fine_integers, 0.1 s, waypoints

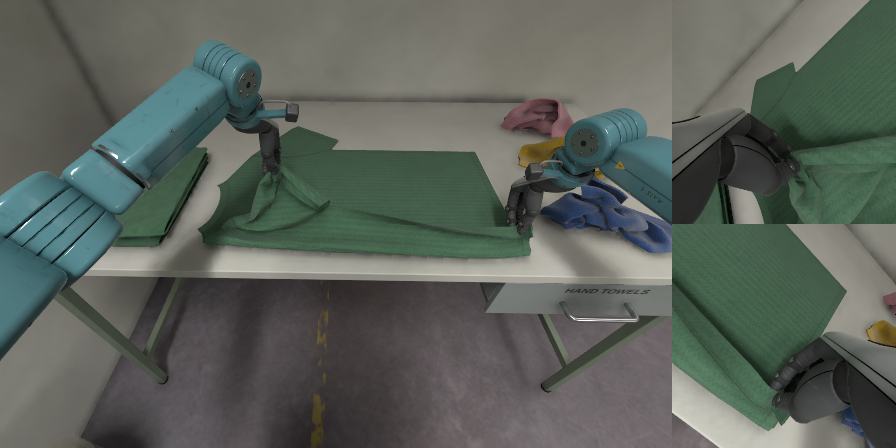R 597 -361 858, -35 1 -94, 94 -2 -35, 0, tips 12 45 122, 24 53 125, 4 58 126. L 684 133 933, -17 1 -98, -98 2 17, 0, tips 22 -50 121, 23 -61 127, 5 -47 121. Base. Head 0 46. Camera 172 0 1307, 70 0 -72, 0 -100 0
59716,-36063,85796,-20448,-20096,3584,0,1192,4536,12209,2362,5266,12450,386,5753,12581,68435,13279,93318,21104,-21521,-1917,0,2206,-4988,12070,2305,-6125,12676,475,-4674,12077,0,0,0,26,8006

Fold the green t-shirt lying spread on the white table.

58555,-36072,85830,-20498,-20140,3504,0,1867,6936,10967,1928,3624,11627,480,4410,11943,67258,13258,93305,21154,-21556,-1833,0,1914,-7036,10909,1936,-3527,11533,486,-4757,12058,955,1,0,54,8003
